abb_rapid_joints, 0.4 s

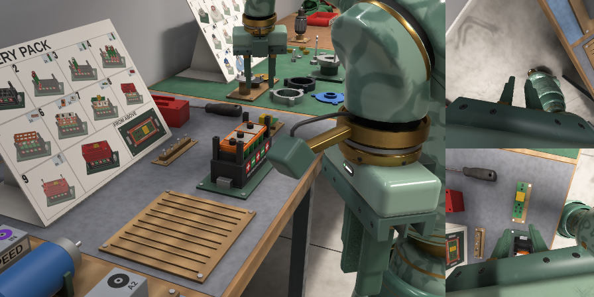R joints 125 46 -103 132 -110 112 -38, 370 -199 139, -5 -16 -99, -99 10 4, 37. L joints 91 96 -61 114 148 -134 78, 364 485 176, 0 0 -100, 14 -99 0, 21. Torso joints 238. Base. Camera 509 838 467, -5 -90 -42, -100 6 0
T_ROB_R: MoveAbsJ [125.3,46.1,-102.9,131.7,-110.5,112.4,-38.3], vmax, fine, tool0;
T_ROB_R: g_MoveTo 37.5;
T_ROB_L: MoveAbsJ [91.2,95.6,-61.2,114.4,148.0,-133.5,77.6], vmax, fine, tool0;
T_ROB_L: g_MoveTo 21.5;
Set_torso [238.1];
Set_base [0.0,0.0,0.0];

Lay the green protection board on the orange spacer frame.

T_ROB_R: MoveAbsJ [119.2,57.4,-111.9,136.8,-122.0,112.7,-21.3], vmax, fine, tool0;
T_ROB_L: MoveAbsJ [91.2,95.6,-61.2,114.4,148.0,-133.6,77.6], vmax, fine, tool0;
